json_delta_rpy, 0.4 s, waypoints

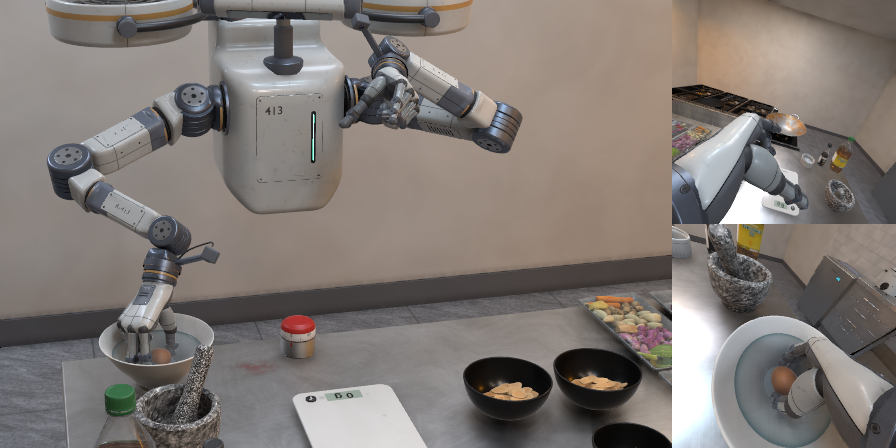R 485 -308 884, 17 15 -97, 68 -73 1, 36, tips 15 19 124, 24 71 125, 6 71 125, -10 42 56, -22 42 51. L 444 60 1278, 54 -68 -50, -84 -47 -27, 72, tips 15 12 123, 16 -105 124, 6 -44 75, -10 -40 66, -21 -39 60. Camera 2153 -455 1815, -89 24 -38, 25 97 2

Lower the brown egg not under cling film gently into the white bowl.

{"right": {"position": {"x": -0.5, "y": -0.1, "z": 0.2}, "rotation": {"roll": 0.0, "pitch": 0.3, "yaw": 0.0}, "grip": 0.22, "thumb": {"thumb_x": 1.0, "thumb_y": 11.5, "thumb_z": -2.0}, "index": {"index_x": -0.6, "index_y": -5.3, "index_z": -0.7}, "middle": {"middle_x": 0.0, "middle_y": -5.4, "middle_z": -1.5}, "ring": {"ring_x": 0.3, "ring_y": -0.2, "ring_z": 0.5}, "little": {"little_x": 0.4, "little_y": 0.0, "little_z": 0.0}}, "left": {"position": {"x": 0.5, "y": -0.3, "z": -0.2}, "thumb": {"thumb_x": -0.1, "thumb_y": -0.3, "thumb_z": 0.1}, "index": {"index_x": -0.1, "index_y": -0.1, "index_z": 0.2}, "middle": {"middle_x": 0.3, "middle_y": 0.2, "middle_z": 0.5}, "ring": {"ring_x": -0.1, "ring_y": 0.0, "ring_z": 0.1}, "little": {"little_x": 0.2, "little_y": -0.1, "little_z": 0.0}}}
